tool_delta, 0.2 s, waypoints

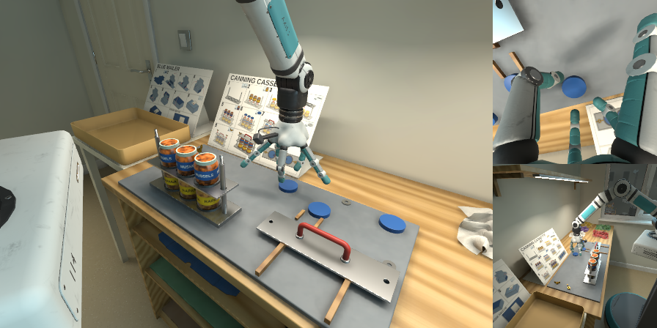R 108 357 608, -1 100 0, 37 1 93, 67, tips 0 -41 147, 113 -37 129, 25 34 147, -24 34 147, -113 -37 129. Base. Camera 1252, 0 48 88, 100 1 0

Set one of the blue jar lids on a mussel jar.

R491511513499499500499t500500500i500500500m500499500r501500500l500500500 B500500500
